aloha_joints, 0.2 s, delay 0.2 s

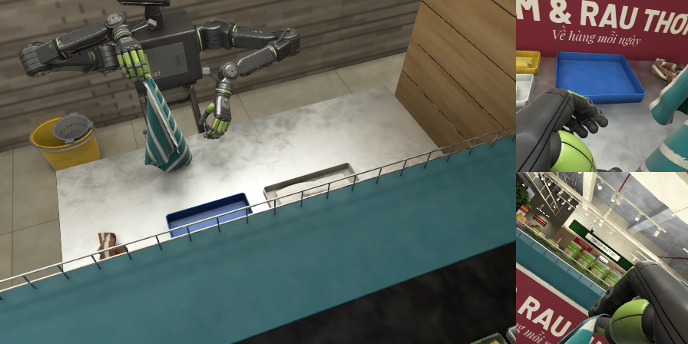R joints 132 42 -81 120 -126 83 -104, 469 -102 1333, 74 6 -67, 67 5 74, 0, tips 16 40 125, 21 50 126, 5 48 125, -12 47 122, -28 49 110. L joints 98 56 -93 130 -125 48 -69, 453 56 1040, 6 -71 -71, -100 -10 0, 52, tips 14 -14 124, 21 -80 126, 4 -80 125, -12 -81 122, -27 -83 110. Torso joints 382. Base. Camera 1597 -124 2164, -61 20 -77, 34 94 -2
[1.705, 0.969, -1.615, 2.265, -2.181, 0.845, -1.196, 0.54, 0.014, -0.014, 0.124, 0.021, -0.080, 0.126, 0.004, -0.080, 0.125, -0.012, -0.081, 0.122, -0.027, -0.083, 0.110, 2.300, 0.730, -1.420, 2.101, -2.207, 1.455, -1.809, 0.00, 0.016, 0.040, 0.125, 0.021, 0.050, 0.126, 0.005, 0.048, 0.125, -0.012, 0.047, 0.122, -0.028, 0.049, 0.110, 0.382, 0.000, 0.000, 0.000]

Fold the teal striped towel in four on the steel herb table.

[1.705, 0.969, -1.615, 2.265, -2.181, 0.846, -1.196, 0.54, 0.015, -0.013, 0.124, 0.021, -0.080, 0.126, 0.004, -0.080, 0.125, -0.012, -0.081, 0.122, -0.027, -0.083, 0.110, 2.300, 0.730, -1.420, 2.101, -2.207, 1.456, -1.809, 0.00, 0.019, 0.074, 0.109, 0.019, 0.030, 0.117, 0.005, 0.040, 0.121, -0.012, 0.047, 0.122, -0.028, 0.049, 0.110, 0.382, 0.000, 0.000, 0.000]
